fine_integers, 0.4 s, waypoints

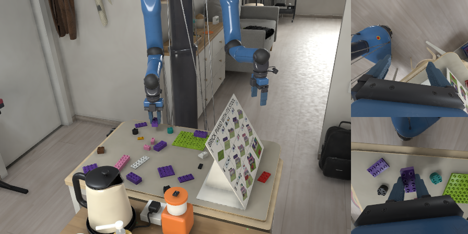R 348 -296 61, 0 0 -100, 38 92 0, 30. L 481 216 156, 0 0 -100, 100 -5 0, 94. Base. Camera 1867 -563 938, -85 21 -49, 27 96 -6
34793,-29650,6132,6102,30815,-11,3040,48149,21602,15589,-22720,-21689,-60,9400,0,0,0

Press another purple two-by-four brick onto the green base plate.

40993,-21728,6946,-5258,30983,26,24,48195,21596,15566,-22719,-21687,-53,9400,2,8,3
